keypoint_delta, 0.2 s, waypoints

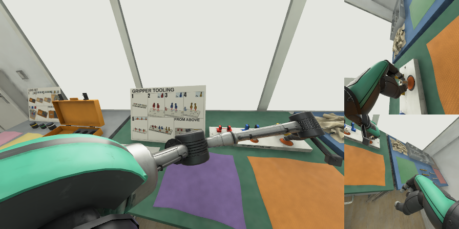R 440 290 -64, 1 100 0, 75 0 66, 15, tips 15 26 124, 15 69 125, 6 43 74, -10 41 66, -21 39 60. L 459 412 368, 0 86 51, -98 11 -18, 1, tips 17 -34 123, 17 -56 126, 6 -45 63, -10 -43 56, -22 -41 51. Base. Head 49 26. Camera 1280, -7 53 85, 99 13 0

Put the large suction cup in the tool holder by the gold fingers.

R500500500503500503496500497t500499500i500500500m500500500r500500499l501500500 L500502500505500501496501499t501486495i501515494m500500500r500500500l500500500 B500500500
